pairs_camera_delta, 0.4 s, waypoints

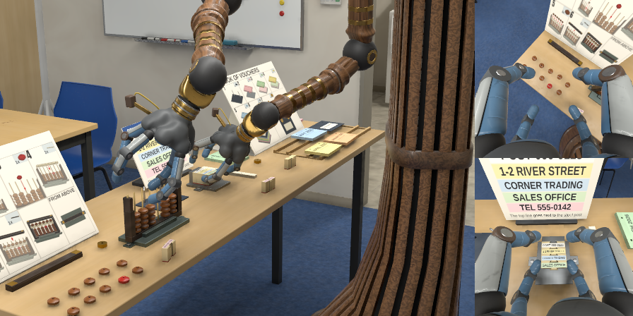R -97 23 2354, -63 52 57, 77 40 50, 78, tips 0 -48 178, 47 0 178, 2 50 178, -49 -2 178. L -223 48 1672, -57 80 18, -66 -57 48, 106, tips 0 63 179, 63 0 179, 0 -63 179, -63 0 179. Base. Camera 772, -1 -96 -29

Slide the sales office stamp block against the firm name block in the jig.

R: position x=+0 y=-21 z=-2 rotation rx=+0.0 ry=-0.3 rz=+0.2 grip=+20 thumb thumb_x=+0 thumb_y=-12 thumb_z=+0 index index_x=+14 index_y=+0 index_z=+1 middle middle_x=-2 middle_y=+12 middle_z=+0 ring ring_x=-12 ring_y=+2 ring_z=+1 | L: position x=+3 y=+7 z=+22 rotation rx=+0.0 ry=+2.2 rz=-0.2 thumb thumb_x=+0 thumb_y=+0 thumb_z=+0 index index_x=+0 index_y=+0 index_z=+0 middle middle_x=+0 middle_y=-1 middle_z=+0 ring ring_x=+0 ring_y=+0 ring_z=+0 | base forward=+0 left=+0 turn_left=+0.0
